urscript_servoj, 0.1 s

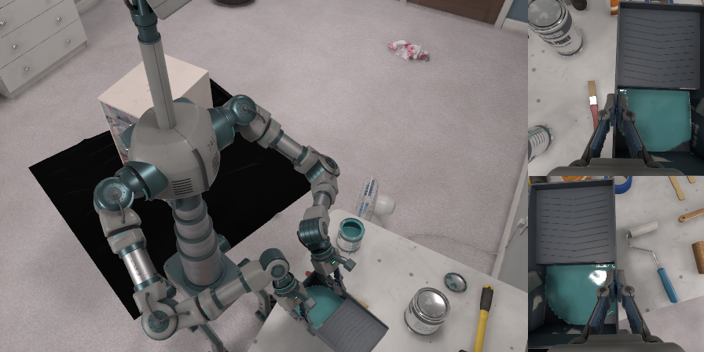R joints 63 20 -66 101 -148 93 66, 577 -42 184, 56 0 -83, -1 -100 -1, 2. L joints 54 26 -55 105 -150 93 55, 581 106 179, 56 -1 -83, -1 -100 1, 2. Torso joints 355. Base. Camera 824 -447 1399, -45 45 -77, 72 70 -1
servoj([1.1013, 0.3555, -1.1580, 1.7629, -2.5806, 1.6209, 1.1606]) # right
rq_move(250) # right
servoj([0.9505, 0.4584, -0.9575, 1.8348, -2.6181, 1.6194, 0.9640]) # left
rq_move(249) # left
set_torso([0.355])
set_base([0.000, 0.000, 0.0000])

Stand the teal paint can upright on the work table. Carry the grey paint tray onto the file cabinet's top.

servoj([1.1029, 0.3600, -1.1609, 1.7710, -2.5819, 1.6291, 1.1573]) # right
rq_move(254) # right
servoj([0.9519, 0.4634, -0.9575, 1.8416, -2.6198, 1.6256, 0.9626]) # left
rq_move(255) # left
set_base([-0.002, -0.001, 0.0052])
